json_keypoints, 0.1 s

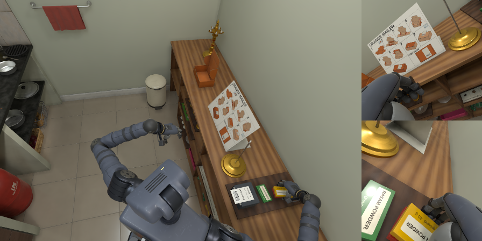R 528 -512 54, 0 0 -100, 87 50 0, 53, tips 16 11 124, 21 80 126, 4 79 126, -13 80 122, -27 76 109. L 458 189 202, 8 -6 -99, -78 62 -10, 69, tips 15 -5 124, 21 -89 126, 4 -90 125, -13 -90 122, -27 -91 108. Base. Camera -83 -55 1186, 56 22 -80, 44 -89 7
{"right": {"points": [528.1, -511.5, 174.4, 495.9, -529.8, 54.6, 559.1, -493.2, 54.3], "thumb": [15.6, 11.5, 124.4], "index": [21.3, 79.5, 125.5], "middle": [3.6, 79.5, 125.7], "ring": [-12.8, 79.7, 121.7], "little": [-27.4, 76.1, 109.3]}, "left": {"points": [448.0, 196.8, 321.3, 422.7, 216.9, 197.3, 492.6, 161.8, 206.4], "thumb": [15.1, -4.7, 124.4], "index": [20.6, -88.8, 125.6], "middle": [3.8, -89.6, 125.0], "ring": [-12.8, -89.5, 121.8], "little": [-27.3, -91.3, 108.5]}, "base": [0.0, 0.0, 0.000]}

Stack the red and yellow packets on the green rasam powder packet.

{"right": {"points": [522.0, -500.8, 175.3, 495.3, -511.2, 55.2, 549.7, -490.3, 55.4], "thumb": [15.7, 23.5, 123.3], "index": [21.2, 73.4, 125.1], "middle": [4.1, 75.5, 125.2], "ring": [-12.8, 78.7, 121.6], "little": [-27.9, 75.2, 109.3]}, "left": {"points": [447.9, 196.9, 321.4, 422.4, 217.2, 197.5, 492.4, 161.9, 206.5], "thumb": [15.2, -4.4, 124.4], "index": [20.6, -89.0, 125.6], "middle": [3.8, -89.3, 125.0], "ring": [-12.7, -89.0, 121.7], "little": [-27.2, -91.4, 108.7]}, "base": [0.2, 0.0, 0.000]}
